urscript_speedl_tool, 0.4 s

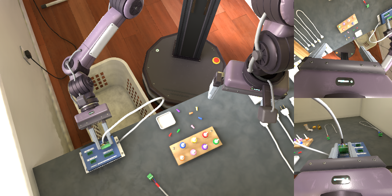R -142 828 167, 40 21 -89, -91 1 -41, 30. L 206 543 213, 0 100 0, -98 0 20, 110. Camera 1652, 0 93 37, 100 0 0

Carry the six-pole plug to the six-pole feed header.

speedl(in_tool([-0.028, 0.002, 0.003, 0.00, -0.03, -0.01]), a=5) # right
rq_move(254) # right
speedl(in_tool([-0.001, -0.001, 0.000, 0.00, 0.00, 0.00]), a=5) # left
rq_move(0) # left
